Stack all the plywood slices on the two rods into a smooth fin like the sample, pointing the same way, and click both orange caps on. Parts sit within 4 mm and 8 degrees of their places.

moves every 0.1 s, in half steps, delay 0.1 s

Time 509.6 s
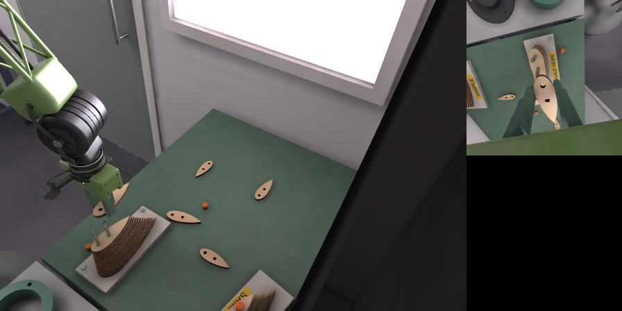C544 R432660369501600500414500551033e365503380

R494524472499504502500
R498520489
hold
R499498502498500499500
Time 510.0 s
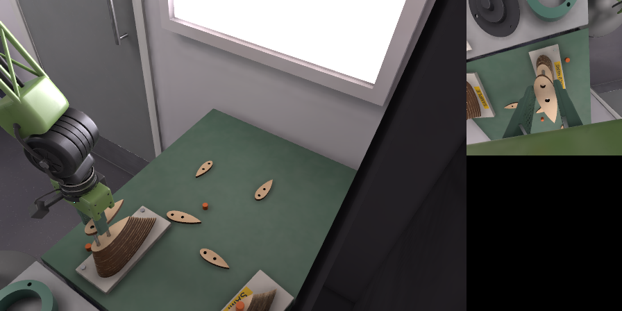C544 R431664362500600500416500554033e367504375

hold
hold
R500506500
R498512499
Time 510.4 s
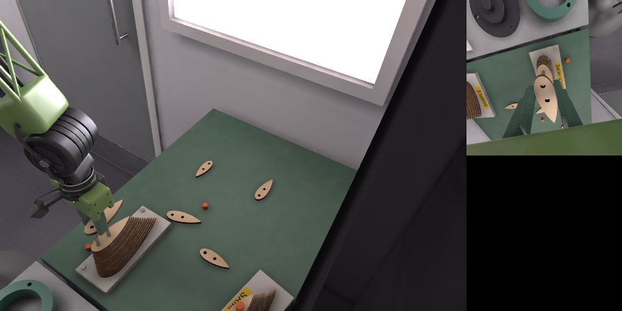C544 R430663362500600500416500554033e367504376

R500514500
R500512500
R500516500
R500522500
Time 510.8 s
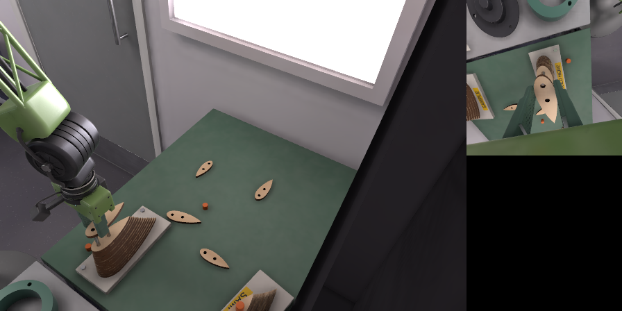C544 R430666362500600499416500554033e369505375

R500532500
R500540500
R500538500
R500530500
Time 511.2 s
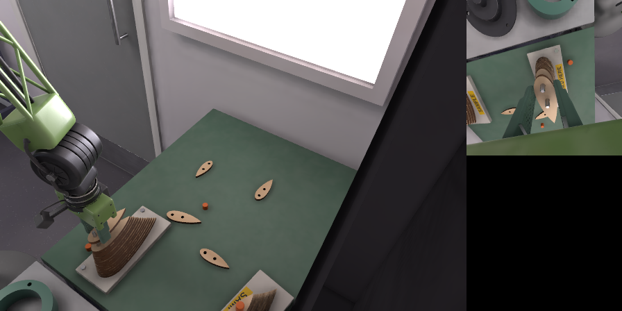C544 R430673362500600500416500554033e375509374

R500522500
R501516498
hold
R500502500
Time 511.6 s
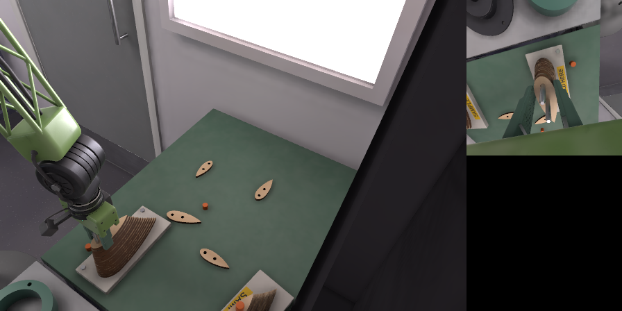C544 R430678362500600499416500554033e379511373

hold
hold
R500500500500500500508
hold
hold
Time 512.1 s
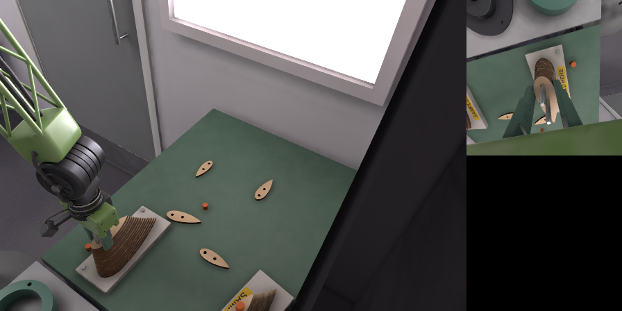C544 R430678362500600500416500554033e380511373

hold
R500488500500498500500
R500464500500492500500
R507440509500478500500
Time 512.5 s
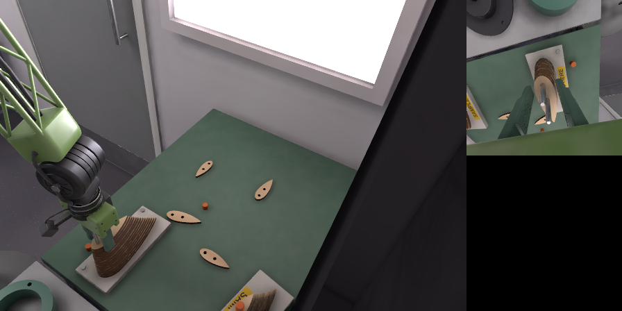C544 R430677362500600500415500553041e379511373

R522428526500460500500
R539442543500446500500
R552470554500440500500
R558502561502436501500
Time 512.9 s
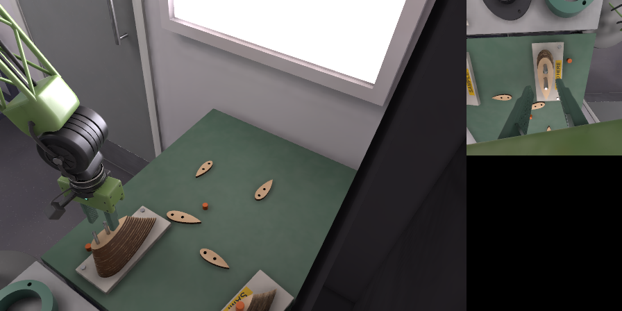C544 R435664367500600499404501529041e370506378

R556522560502436501500
R552532554500436500500
R549538551500436500500
R545544549500436500500
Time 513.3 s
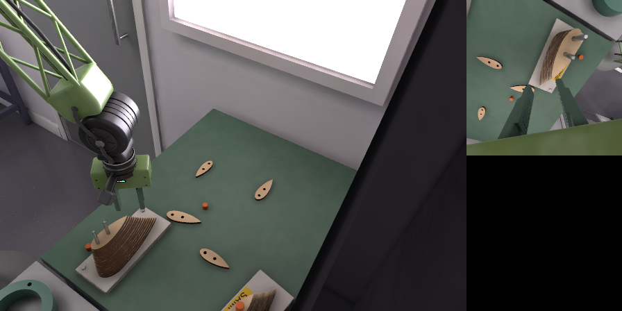C544 R447667379500600500402500482041e379510385

R542548546501436498500
R543550544501436498500
R541554544500436500500
R541562544500438500500
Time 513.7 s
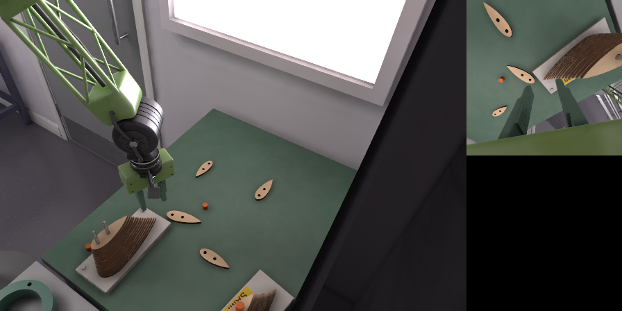C544 R456677389500600500421500438041e391518391

R538568540501440498500
R534568534501444498500
R526564527500454500500
R516556519500466500500
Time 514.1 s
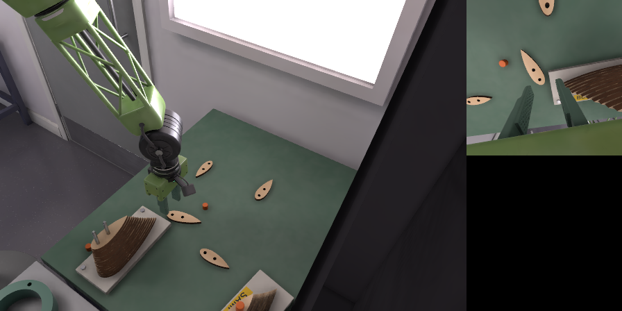C544 R464691398500600500456500410041e405529396

R509546510500476500500
R503528503501486498500
R500512500
R500502500
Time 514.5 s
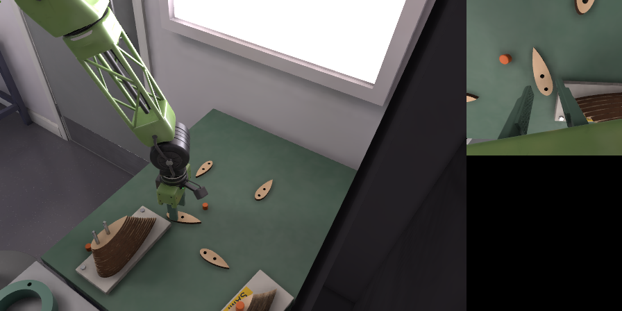C544 R467701401500600500475500403041e412536398

R500500500500500500500
hold
R500500500500500500497
hold
R500502500
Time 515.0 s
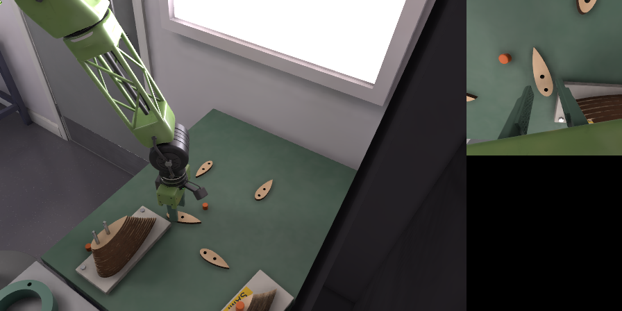C544 R467701401500600500475500403041e412536398

R500504500
R502504501
hold
R500500500
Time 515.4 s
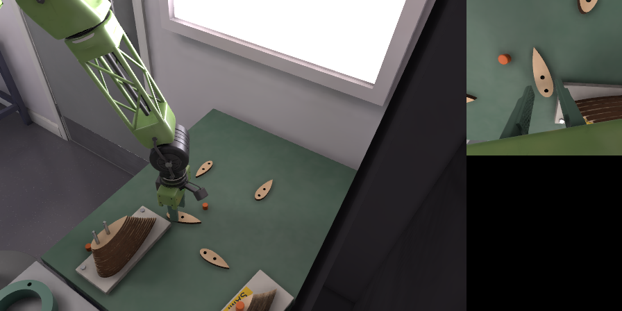C544 R467702401500600500475500403038e413536398

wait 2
R500502500
R500508500
R500512500
R500512500
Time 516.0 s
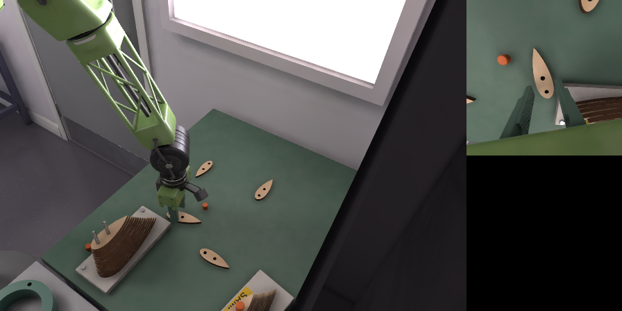C544 R467703401500600500475500403038e413537398

R500510500
R500512500
R500514500
R500500500
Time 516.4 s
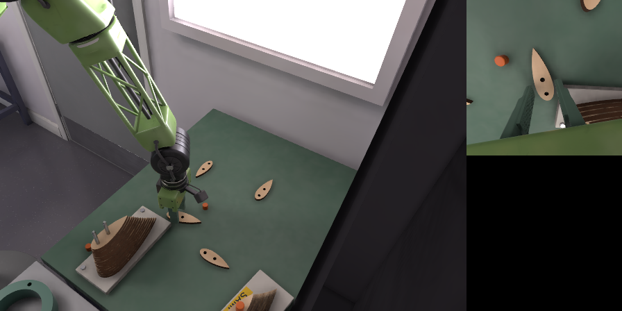C544 R467704401500600499475499403037e415538398

hold
hold
hold
hold
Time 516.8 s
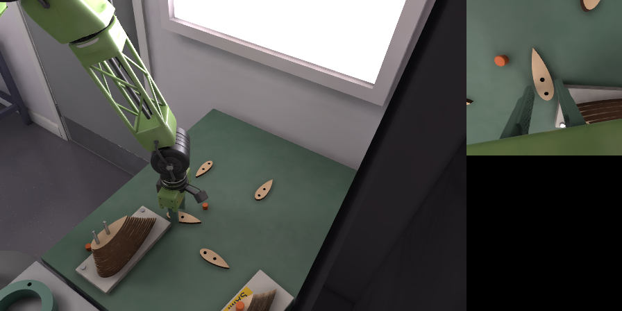C544 R467704401500600499475500403038e415538398

hold
hold
R504500501502500501500
R508500501
R507504498
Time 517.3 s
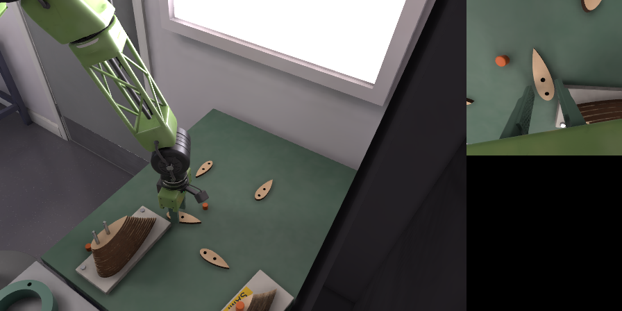C544 R468704401500600500475500403038e415538398

R504508500
R502510501
R499512502
R498512499
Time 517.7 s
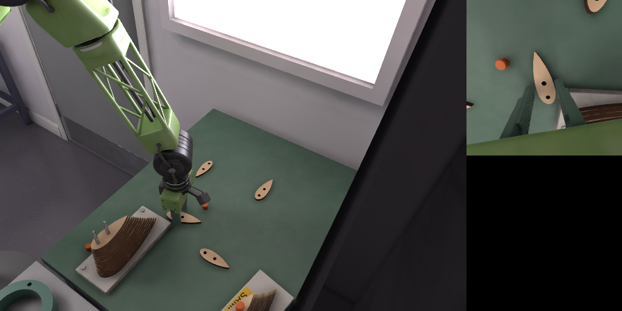C544 R468706401500600500475500403038e416539398

R500510500
R500508500
hold
hold
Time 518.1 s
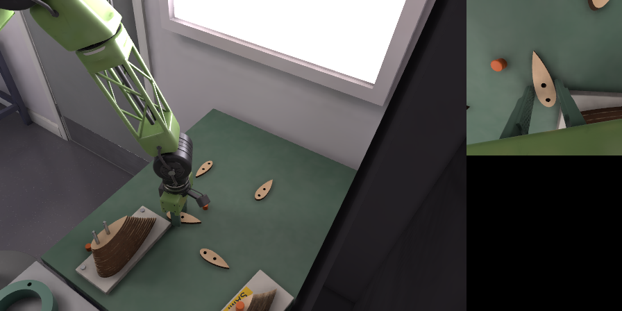C544 R468708401500600500475500403038e417541398

hold
R502500501500500500492
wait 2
R500500500500500500497
R500490500
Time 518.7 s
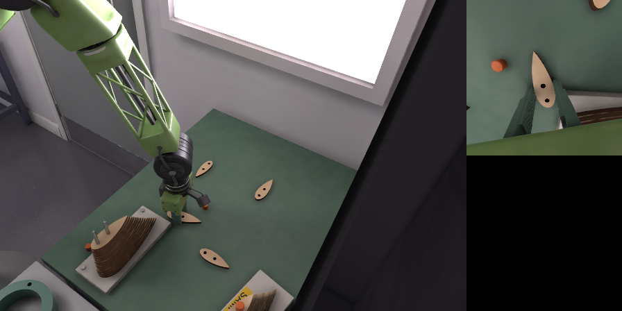C544 R468708401500600500475500403032e417541398

R498466499500496500500
R495438496500488500500
R489414489500474500500
R480402480500460500500
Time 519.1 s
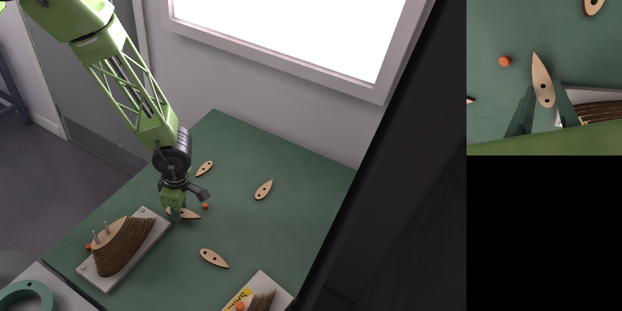C544 R468701401500600500479500402032e413536398

R468400466500448500500
R457408456500442500500
R445418447500438500500
R439426440500436500500
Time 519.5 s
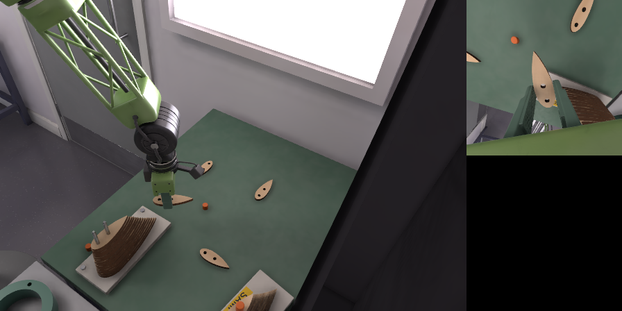C544 R461680394500600500515500401032e396521393

R435436435499434502500
R432446431499436502500
R430456431499442502500
R432466431500448500500
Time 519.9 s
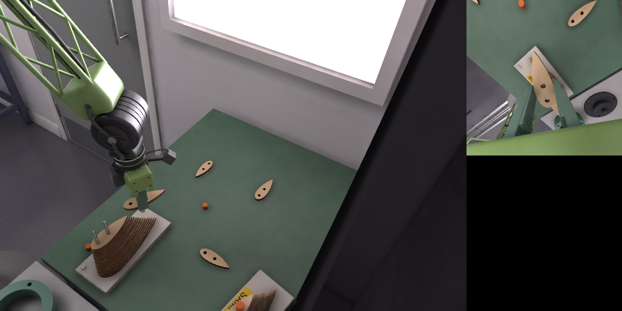C544 R448666380500600501559500419032e379510385

R440482439500458500500
R450498451499470502500
R468512466499480502500
R480516480497488501500
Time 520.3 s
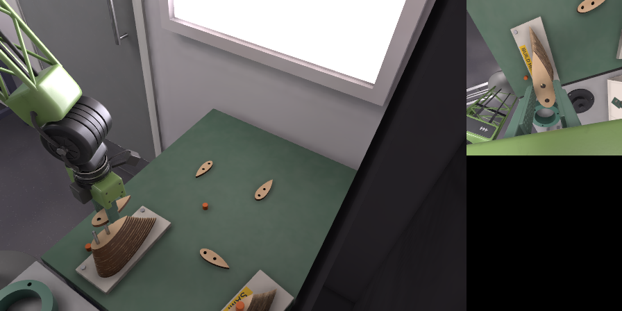C544 R435662368500600501581500441032e368505378

R493512491498494499500
R498504499500498500500
hold
R500500500
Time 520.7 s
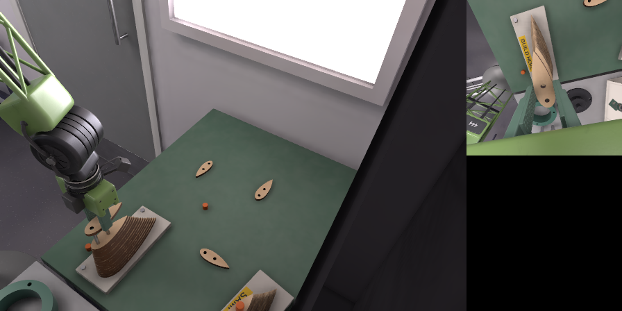C544 R432664365500600501584500447032e368505377

hold
R500504500500498500500
R502508501498496499500
R500512500
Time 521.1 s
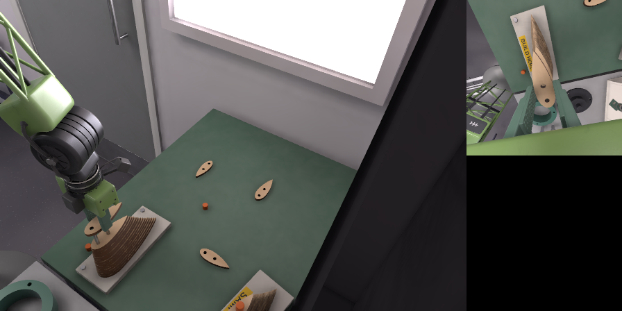C544 R432664365500600501585500447032e369505377

R500514500500498500500
R500518500
R500524500
R500534500
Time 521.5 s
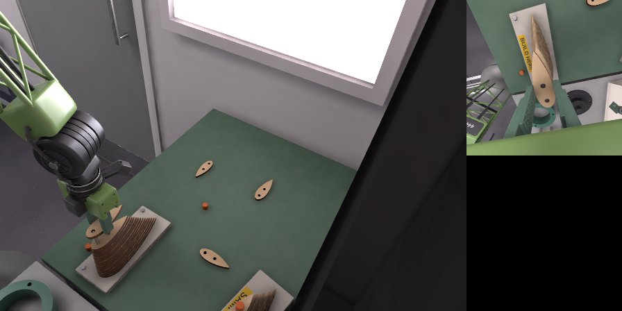C544 R432667365500600500586500448032e371506376

R500538500
R500530500
R500520500
R500512500
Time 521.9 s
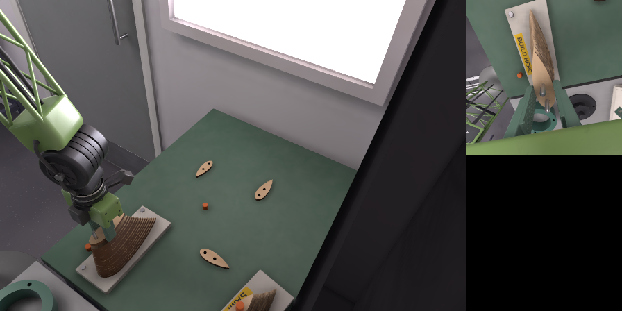C544 R432674365500600500586500448032e377510375

R500506500
R500502500
hold
hold
hold
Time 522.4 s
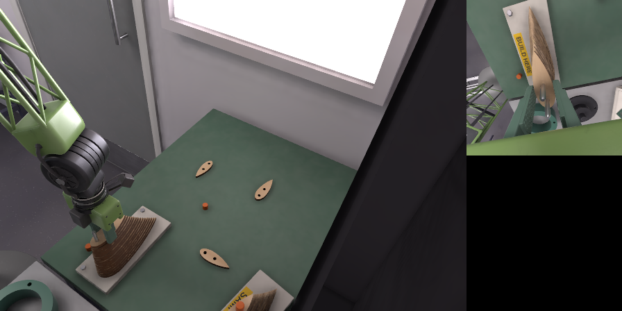C544 R432676365500600500586500448032e379511375

R500500500500500500508
hold
hold
hold
R502492505
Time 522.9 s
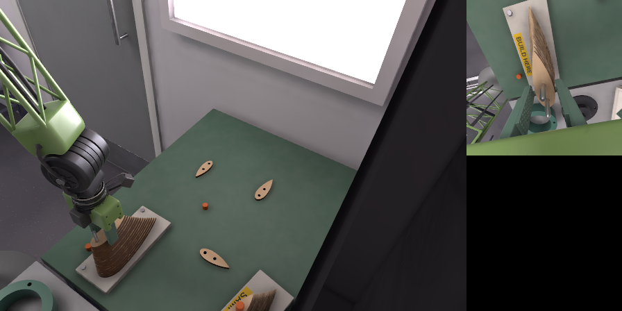C544 R432676365500600500586500448040e379511375

R508476514
R518470532
R535484560500502500500
R551504579
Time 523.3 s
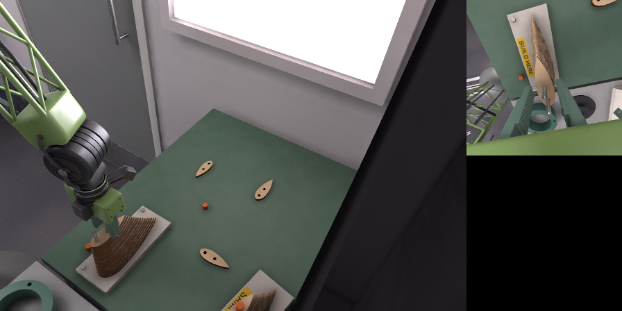C544 R434672368500600500586500448040e376509378

R561514586
R567518583
R572524581500502500500
R576526576
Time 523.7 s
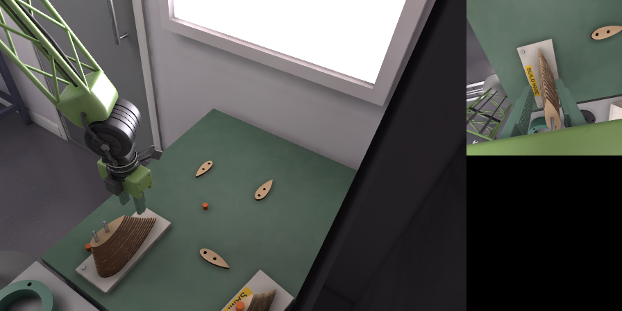C544 R446674386500600500585500448040e384513388

R579526573
R583528568503502499500
R585530563
R587530557500502500500
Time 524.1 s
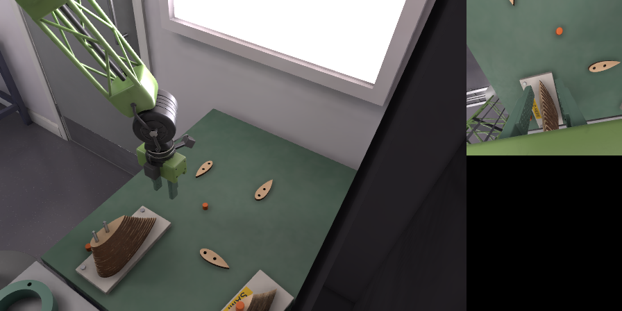C544 R463680401500600500584500446040e397522398

R591530554500502500500
R595534549501502498500
R597534543501502498500
R596532539501502498500
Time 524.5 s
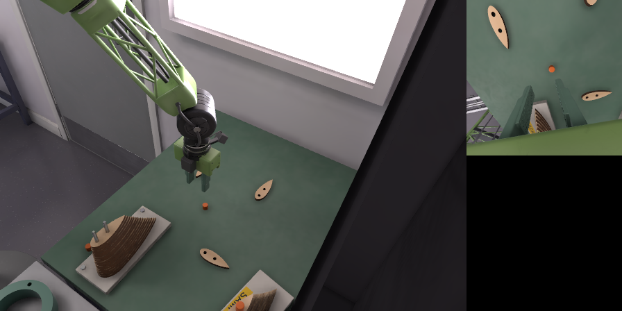C544 R483686413499600500584501445040e410534405

R599534532501502498500
R599534527
R598534523
R592530516501502498500
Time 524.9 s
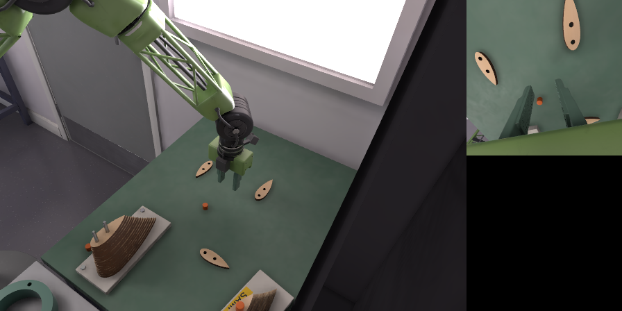C544 R504693420499600500583501444040e423549409

R580528509
R564524505
R549520501
R534514500
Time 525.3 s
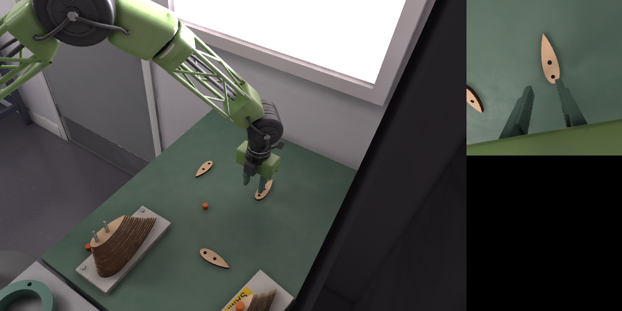C544 R521699423499600500582501443040e433562411

R517508500
hold
hold
hold
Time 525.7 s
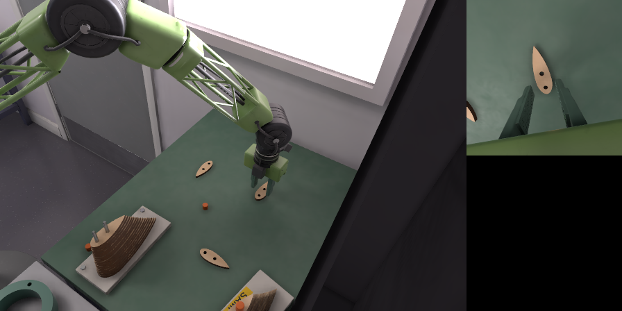C544 R526701423500600500582500443040e436566411

R501512498
R501524498
R500528500
R500522500
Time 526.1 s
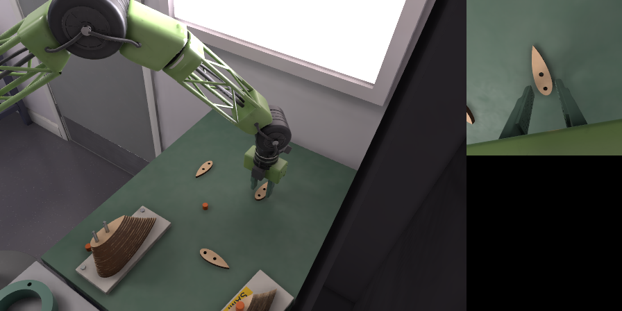C544 R526704423500600500582500443040e437568411

R500516500
R500512500
hold
hold
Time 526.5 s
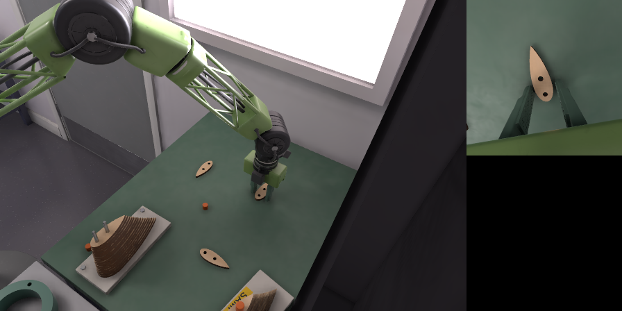C544 R526708423500600500582500443040e438570411

hold
R500502500500500500489
hold
R500500500
hold
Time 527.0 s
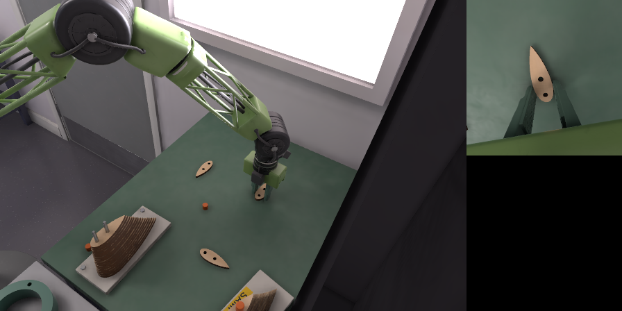C544 R526708423500600500582500443030e438570411

R496486499500500500497
R490464494
R472442483
R452434469
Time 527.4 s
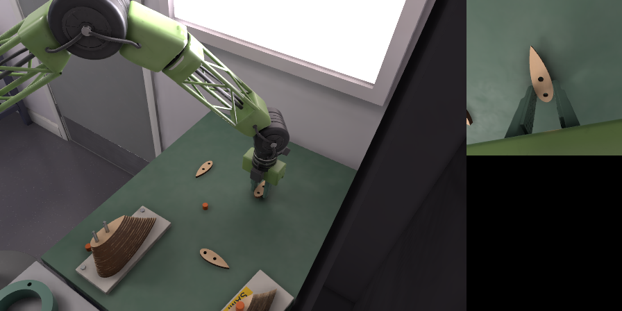C544 R524703422500600500582500443030e437567411

R433432457
R423436449
R418444445
R416450446499498502500
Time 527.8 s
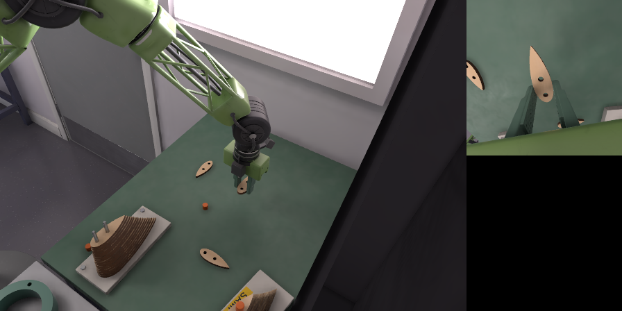C544 R509689413501600500582500443030e425551405

R412454445
R411456442
R411458442
R413460443499498502500
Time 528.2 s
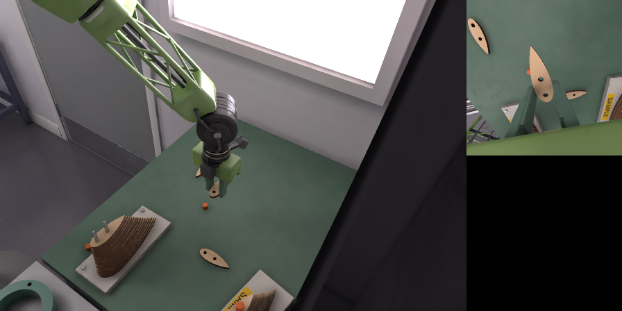C544 R491679401500600500583500444030e412535398

R411462442
R409464442
R409464442
R409466442
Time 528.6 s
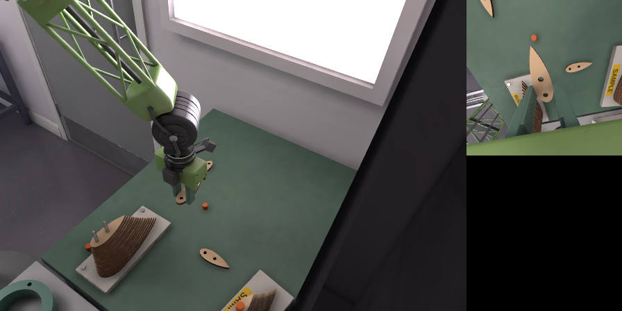C544 R471671389500600500583500445030e397522391

R409470442500498500500
R408472439
R409474442
R411478442
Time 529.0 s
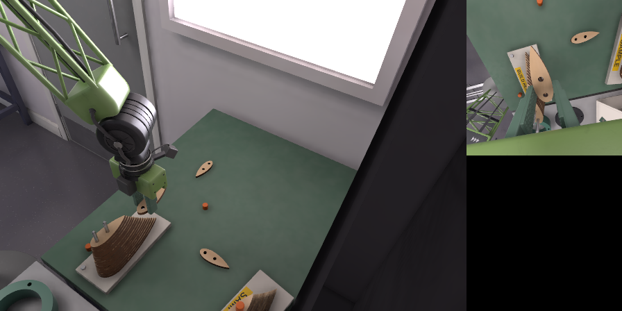C544 R452665376501600500584499446030e382512384

R417484447
R428490453
R443500463499498502500
R459510474
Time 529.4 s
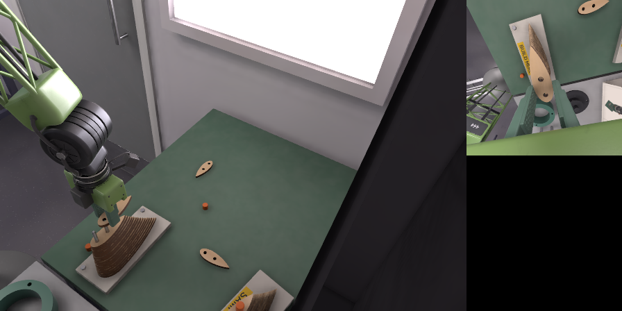C544 R435662365501600500584500446030e369505378

R476512484
hold
hold
hold
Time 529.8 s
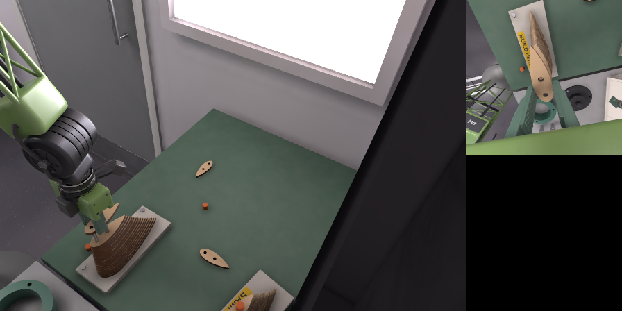C544 R430664362500600500584500446030e367504376

R500500500
hold
R501504498
R501508498
R501512498
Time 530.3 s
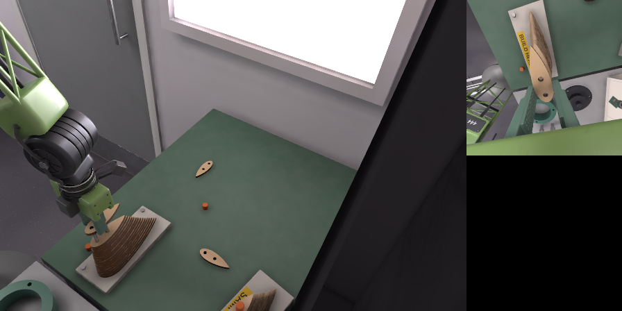C544 R430664362500600500584500446030e368504375

R500514500
R500516500
R500520500
R500530500
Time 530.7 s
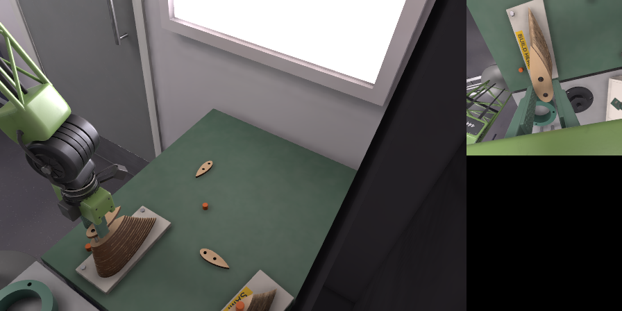C544 R430667362500600500584500446030e370506375

R500534500
R500526500
R500516500
R500508500
